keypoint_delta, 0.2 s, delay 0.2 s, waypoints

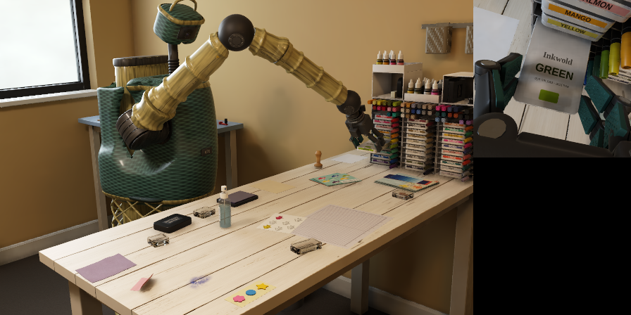R 493 443 1939, 46 77 45, 70 1 -72, 83. Base. Camera 542, -1 24 97, 100 3 0

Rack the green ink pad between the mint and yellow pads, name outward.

R505492504502507485485507502 B500500501
